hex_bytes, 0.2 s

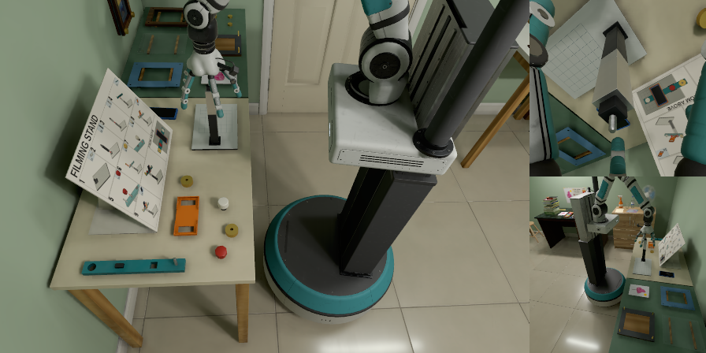R -140 665 846, 0 100 -1, -100 0 -7, 158, tips 0 -90 147, 111 -36 130, 52 71 147, -51 71 147, -112 -36 129. Base. Camera 1647, 4 78 62, 100 -5 0

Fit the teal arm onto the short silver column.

7FC8047BD8008008000008008627F78008008007E27E07FE8107DF7FE800800800800800800
